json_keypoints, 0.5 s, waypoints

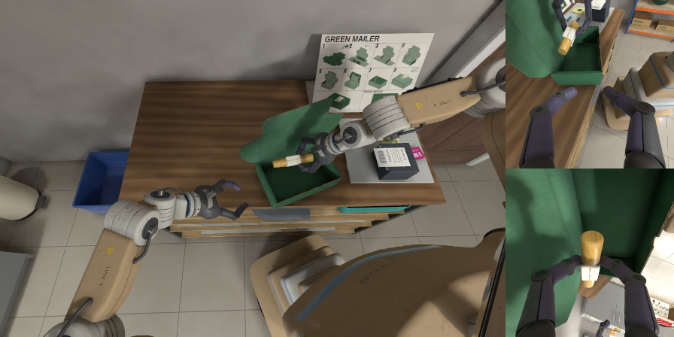R 451 -52 142, 32 30 -90, -94 19 -27, 25, tips 0 -20 146, 0 22 146. L 394 187 179, 1 -79 -62, -100 -1 0, 40, tips 0 29 146, 0 -28 147. Base. Camera 193 235 810, 39 -17 -91, -39 -92 0
{"right": {"points": [412.3, -88.3, 249.5, 472.2, -55.9, 148.2, 429.6, -47.4, 135.8], "thumb": [0.0, -20.0, 145.6], "index": [0.0, 21.7, 146.0]}, "left": {"points": [392.7, 281.1, 253.3, 363.7, 186.5, 179.1, 423.8, 187.1, 179.1], "thumb": [0.0, 28.6, 145.6], "index": [0.0, -28.0, 146.8]}, "base": [0.0, 0.0, 0.000]}

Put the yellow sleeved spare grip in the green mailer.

{"right": {"points": [421.0, -81.6, 223.9, 473.3, -45.3, 121.0, 444.6, -41.4, 112.2], "thumb": [0.0, -5.7, 140.3], "index": [0.0, -0.2, 137.7]}, "left": {"points": [392.9, 280.8, 253.4, 363.3, 186.4, 179.1, 423.9, 186.8, 179.1], "thumb": [0.0, 29.1, 145.6], "index": [0.0, -28.7, 147.3]}, "base": [0.0, -0.1, 0.000]}
